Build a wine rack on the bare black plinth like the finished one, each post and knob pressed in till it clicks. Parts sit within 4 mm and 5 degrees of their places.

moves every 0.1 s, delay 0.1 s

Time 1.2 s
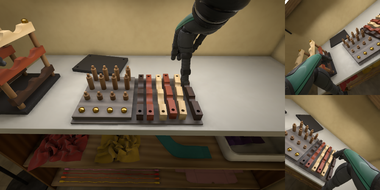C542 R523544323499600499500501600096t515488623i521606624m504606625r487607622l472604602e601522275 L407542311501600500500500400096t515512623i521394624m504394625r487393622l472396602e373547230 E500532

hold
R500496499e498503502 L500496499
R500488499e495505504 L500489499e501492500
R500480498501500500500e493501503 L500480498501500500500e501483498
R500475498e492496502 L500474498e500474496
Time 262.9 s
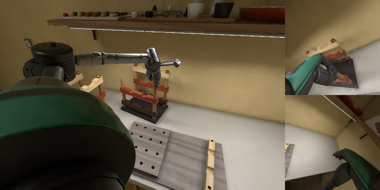C534 R607550269499600500583500556096t515488623i521606624m504606625r487607622l472604602e603555193 L515591408502600505490505401003t515465625i523450625m506444625r490459559l478459553e439533338 E556533

L500497500
L499496499
hold
hold
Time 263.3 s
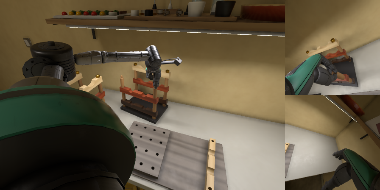C534 R607550269499600500583501557096t515488623i521606624m504606625r487607622l472604602e603555192 L515590406500600503490503401003t515464625i523449625m506443625r490459559l478459553e439533336 E556533

hold
Li500503499m500504499
hold
L501499500
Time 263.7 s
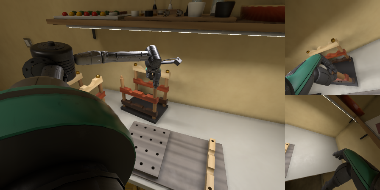C534 R607550269499600500582500557096t515488623i521606624m504606625r487607622l472604602e603555192 L515590406500600503490503401003t515464625i524449625m506443626r490459559l478459553e439533336 E556533

L501499500
hold
hold
L501501500
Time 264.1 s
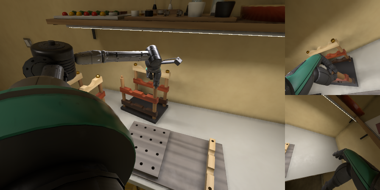C534 R607550269499600500583500557096t515488623i521606624m504606625r487607622l472604602e603555192 L515590407500600503490503401002t515464625i524450625m506443626r490459559l478459553e439532336 E556533

L500504500
L498511500
L497517500
L495521500
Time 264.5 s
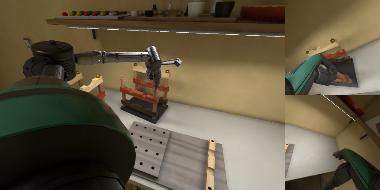C534 R607550269499600500583500556096t515488623i521606624m504606625r487607622l472604602e603555193 L516591408501600505490505401002t515464625i524451625m506444625r490459559l478459553e440532337 E556533

L495523501
L495525502
L495526502
hold
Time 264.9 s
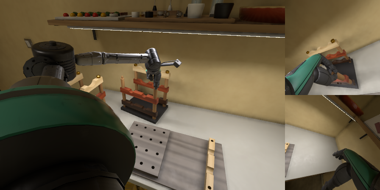C533 R607550270500600501583500557096t515488623i521606624m504606625r487607622l472604602e603555194 L516591409502600506490507401002t515465625i523451625m506444625r490459559l478459553e440533338 E556533

L494527501
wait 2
L496517500
L498508499
L499502500
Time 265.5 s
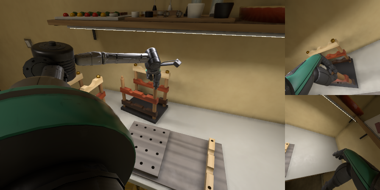C534 R607550269499600500583500556096t515488623i521606624m504606625r487607622l472604602e603555193 L515591407501600505490505401002t515465625i524451625m506444625r490459559l478459553e439533337 E556533

L500497500
L500496499
hold
hold
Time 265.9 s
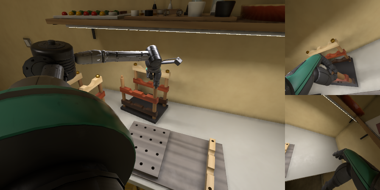C534 R607550269499600500583500556096t515488623i521606624m504606625r487607622l472604602e603555192 L515590407500600503490503401002t515464625i524450625m506443626r490459559l478459553e439532336 E556533

hold
L500499500
hold
Le502493500
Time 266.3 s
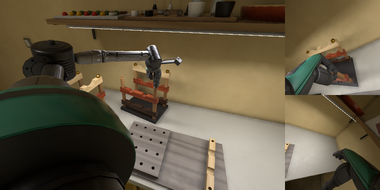C534 R607550269499600500582500557096t515488623i521606624m504606625r487607622l472604602e603555192 L515590407500600503490503401002t515464625i524450625m506443626r490459559l478459553e439532336 E556533

hold
L500499500t500496499i499501500m500502499e502493500
L500502499t500499500i500501500m500501500e502494500
L500497499t500501500i500499500m500499500e501497500
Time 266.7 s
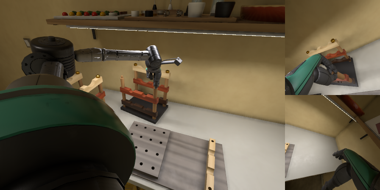C534 R607550269499600500583500557096t515488623i521606624m504606625r487607622l472604602e603555192 L515590407500600504490504401003t515464625i524450625m506443626r490459559l478459553e440530336 E556533

L500486499t500502500i500498500m500498500
L502483492500503500500t500502500i500497500m500498500
L508491478500510500500t500504500i500493500m500496500r500500501l500501501
L512501466501515499500t500508499i500486500m500492499r500501503l500500502
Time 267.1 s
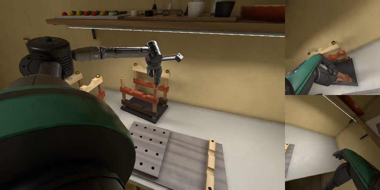C534 R607550269499600500583500556096t515488623i521606624m504606625r487607622l472604602e603555192 L516585404501600504486504401007t515466625i524448625m506441626r490459559l478459553e439530336 E556533

L514506462501517499500t500509499i500485500m500491499r500501505l500500503
L515510462500517499500t500506499r500501505l500500503e489540492
L515513464500517499500m500497500r500500502e493531492
L515515467500518499500r500500502l500500502
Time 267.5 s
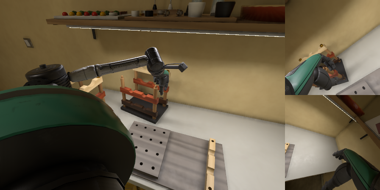C534 R607550269499600500582500557096t515488623i521606624m504606625r487607622l472604602e603555192 L523589387503600504461505408028t515475624i524433625m506431625r490460565l478460557e433547333 E556533

L515516469500518499500
L514517470500518499500
L514518471500518499500l501501502
L514517473500518499500
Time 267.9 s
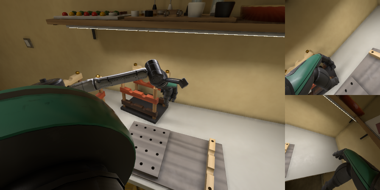C534 R607550269499600500583500557096t515488623i521606624m504606625r487607622l472604602e603555192 L530596374505600504438506422029t515475624i524432625m506431625r490460566l478459558e430557330 E556533

L515517474500518498500l501501501
L516518474500518498500e499498500
L516518475500518499500
L516517476500518499500
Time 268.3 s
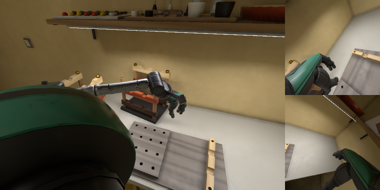C534 R607550269499600500583500556096t515488623i521606624m504606625r487607622l472604602e603555192 L538605361508600502417508445029t515475624i524432625m506431625r490460566l479461560e430557330 E556533

L517517477500518498500e509489508
L517517479500518498500e509499506
L517517482500517499500e511517502
L518517483500517499500
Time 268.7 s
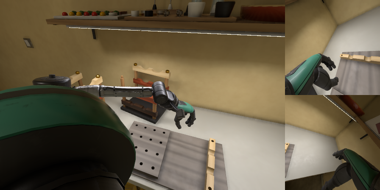C534 R607550269499600500583500556096t515488623i521606624m504606625r487607622l472604602e603555192 L545613352510600501405509469029t515475624i524432625m506431625r490460566l479461559e434558332 E556533

L518517482500518498500
L518517483501518498500
L519517485501518499500
L520517486500518499500
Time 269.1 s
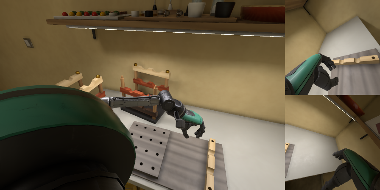C534 R607550269499600500583500557096t515488623i521606624m504606625r487607622l472604602e603555192 L553619345511599499401511492029t515475624i524432625m506431625r490460566l479461559e439567331 E556533

L521518486500518499500
L522519485501517498500
L524521484501517498500
L525522484501517499500
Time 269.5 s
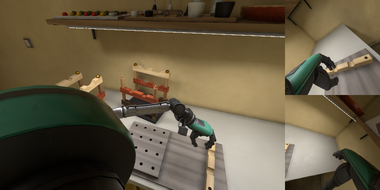C534 R607550269500600500583500556096t515488623i521606624m504606625r487607622l472604602e603555192 L563628338512599496403513519029t515475624i524432625m506431625r490460566l479461559e450578329 E556533

L526522485500516499500
L523520487500513499500
L515517491501509499500
L507512495
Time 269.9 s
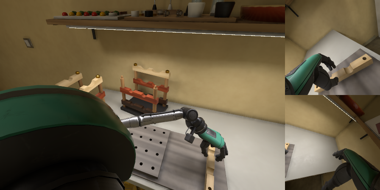C534 R607550269499600500583500556096t515488623i521606624m504606625r487607622l472604602e603555192 L573637332512599494410514540029t515475624i524432625m506431625r490460566l479461559e464586327 E556533

L502505499500501500500
L500501500
hold
hold
hold
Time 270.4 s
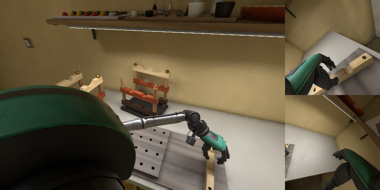C534 R607550269499600500583500557096t515488623i521606624m504606625r487607622l472604602e603555192 L574640331512599494410513542029t515475624i524432625m506431625r490460566l479461559e467588326 E556533

L499507501500500499500t500503500i500497500m500497500
L498513502
L498514501m500498500
L499512501
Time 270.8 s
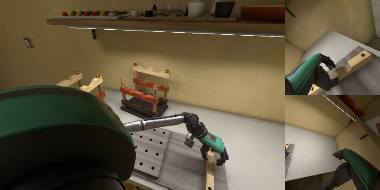C534 R607550269499600500583500557096t515488623i521606624m504606625r487607622l472604602e603555192 L574643331513599494411514543034t515478624i524429625m506429625r490460566l479461559e467589325 E556533

L500507500
L500502499500501500500
hold
hold
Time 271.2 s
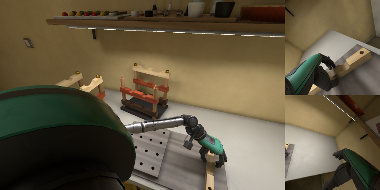C534 R607550269499600500583500556096t515488623i521606624m504606625r487607622l472604602e603555192 L574646331513599494411514543034t515478624i524429625m506429625r490460566l479461559e468590324 E556533

Lt500498500i500502500m500503500
Lt500496500i500505500m500505500
Lm500505500
Lt500497500i500505500m500505500
Lt500497501i500505500m500505500
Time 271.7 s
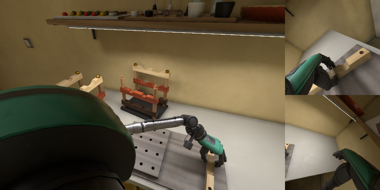C534 R607550269499600500583500557096t515488623i521606624m504606625r487607622l472604602e603555192 L574646331513599494411514543026t515474624i524433625m506433625r490460566l479461559e468590324 E556533

Li500505500m500505500
Lt500498499i500501499m500501499
Lt500491497i499503498m500503498r500500498l500500498
Lt501484495i499506498m499506497r500500497
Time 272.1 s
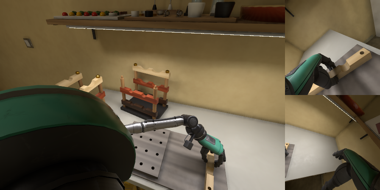C534 R607550269499600500583500557096t515488623i521606624m504606625r487607622l472604602e603555192 L574646331513599494411514543024t515474624i524436625m507436625r490460566l479461559e468590324 E556533

Lt501484496i499507498m499507497l501500497
L500499500i499508498m499508497r500500497
Li499509498r500500497l501500498
Lr500500497l500500498
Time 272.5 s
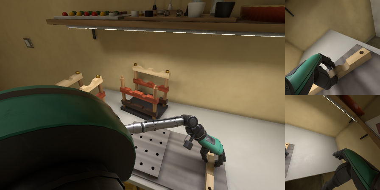C534 R607550269499600500583500557096t515488623i521606624m504606625r487607622l472604602e603555192 L574646331513599494411514543022t515472624i524436625m506436625r490460563l479461557e468590324 E556533

L500498500t502485496i499508498r500500497l500500498
L500495500
L500488500t502484496r500499497l500499498
L500481500
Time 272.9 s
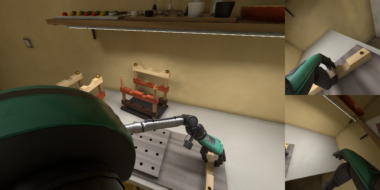C534 R607550269499600500583500557096t515488623i521606624m504606625r487607622l472604602e603555192 L574645331513599494411514543022t515473624i524436625m506436625r491460559l479460554e467589324 E556533

L499476501500499500500
L497472504500498500500r499499499l500499498
L489468512500494500500
L480465521500490500500
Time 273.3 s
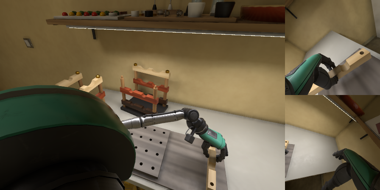C534 R607550269499600500583500557096t515488623i521606624m504606625r487607622l472604602e603555192 L573635332513599494410514542022t515473624i524436625m506436625r490459557l479459552e465586327 E556533

L475464525500488500500r500499499
L474463526500487500500
L475462527500487500500
L475462527500488501500
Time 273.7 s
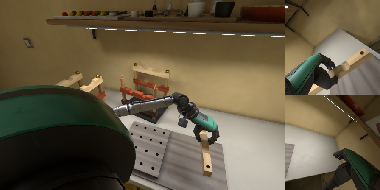C534 R607550269499600500582500557096t515488623i521606624m504606625r487607622l472604602e603555192 L562618344514599497404515523022t515473624i524436625m506436625r490458556l478459551e450575332 E556533

L475462527500488501500
L475463527500487500500
L475463527500487500500
L475464525500487501500e478452503
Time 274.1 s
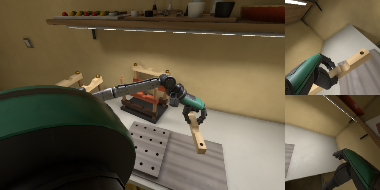C534 R607551269499600500582500557096t515488623i521606624m504606625r487607622l472604602e603555192 L552603355515599500401515506021t515473624i524436625m506436625r490458556l478459551e441564333 E556533

L480470520500490501500
L487477515500493500500
L489481513500494500500
L487480514500493500500t501484495m500507498r500499499
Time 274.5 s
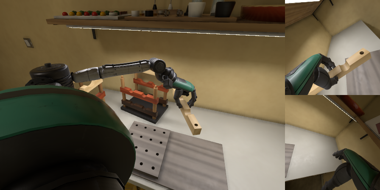C534 R607550269499600500582500557096t515488623i521606624m504606625r487607622l472604602e603555192 L543590365514599502402514490021t515473624i524436625m506436625r490458556l478459551e434546334 E556533

L481472521500490500500
L475466527500488501500
L471470530500485501500
L470479532501483500500
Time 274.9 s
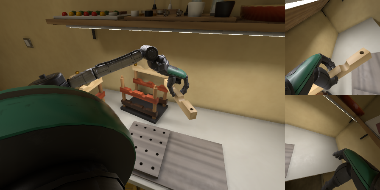C534 R607550269499600500582500557096t515488623i521606624m504606625r487607622l472604602e603555192 L535579373514599503404514477021t515473624i524436625m506436625r490457556l478459551e432554331 E556533

L469490534501483500500e495510494
L468497536500482501500
L468500537500481501500
L467501536500481500500
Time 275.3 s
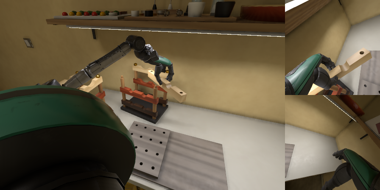C534 R607550269499600500583500557096t515488623i521606624m504606625r487607622l472604602e603555192 L520574390512599507415514450021t515473624i524436625m506436625r490457556l478459551e430560328 E556533

L468501535501482500500
L468501535501482501500
L468502536500482501500
L468504537500482501500e499494501
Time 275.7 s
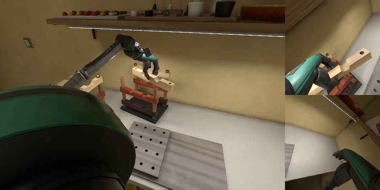C534 R607550269499600500583500557096t515488623i521606624m504606625r487607622l472604602e603555192 L507575404510599509429514431021t515473624i524436625m506436625r490457556l478459551e430561327 E556533

L469507535501486500500e499493502
L472509531501491500500
L480511522501495501500
L489509513501497501500
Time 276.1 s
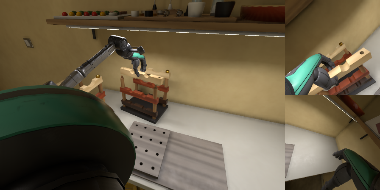C534 R607550269499600500583500557096t515488623i521606624m504606625r487607622l472604602e603555192 L492578420508599511446514417021t515473624i524436625m506436625r490457556l478459551e430559328 E556533

L495505506
hold
hold
hold
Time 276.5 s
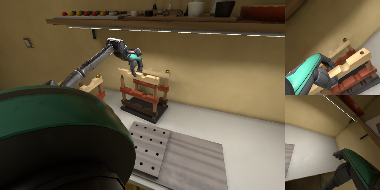C534 R607550269499600500583500556096t515488623i521606624m504606625r487607622l472604602e603555192 L490581422507599512447514416021t515473624i524436625m506436625r490457556l478459551e430559328 E556533

L500500499
hold
L501501499
L502503499499500500500
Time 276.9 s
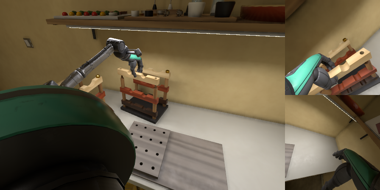C534 R607550269499600500583500557096t515488623i521606624m504606625r487607622l472604602e603555192 L490581422507599512447514416021t515473624i524436625m506436625r490457556l478459551e430559328 E556533

L502504499
L501504500
L500505500
L500505500
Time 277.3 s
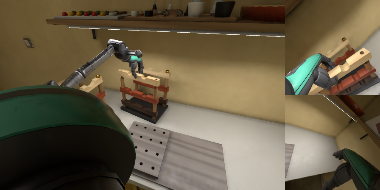C534 R607550269499600500583500557096t515488623i521606624m504606625r487607622l472604602e603555192 L491583422507599511447513416021t515473624i524436625m506436625r490457556l478459551e430560328 E556533

L500505499
L500507499
L500508500
L500507500
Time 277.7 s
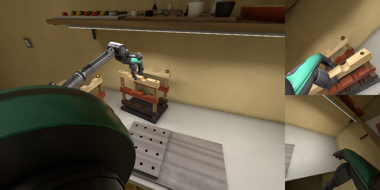C534 R607550269499600500583500557096t515488623i521606624m504606625r487607622l472604602e603555192 L491585422507599511447513416021t515472624i524436625m506436625r490457556l478459551e430560328 E556533

L500505500
hold
L500502499
hold
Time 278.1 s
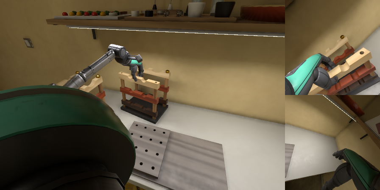C534 R607550269499600500583500557096t515488623i521606624m504606625r487607622l472604602e603555192 L491587422507599511447513416021t515472624i524436625m506436625r490457556l478459551e430561328 E556533

L500502500499500500500
hold
hold
Lt501492498i499504499m500504499
